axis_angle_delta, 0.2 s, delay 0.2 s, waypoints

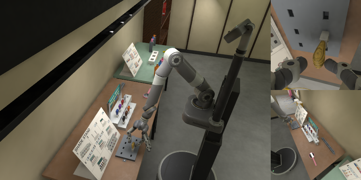R 440 389 955, 20 53 -83, -97 -1 -24, 29, tips 0 -27 176, 30 125 156, 0 25 178, -30 125 157. Base. Camera 75 1270 2100, 31 -75 -58, -92 -40 3

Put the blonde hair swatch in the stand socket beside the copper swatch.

position: -0.1 0.0 -0.8; rotation: -0.94 0.20 0.28 0.5; thumb: 0.0 0.0 0.0; index: 0.0 0.0 0.0; middle: 0.0 0.0 0.0; ring: 0.0 0.0 0.0
base: -0.1 0.0 0.0
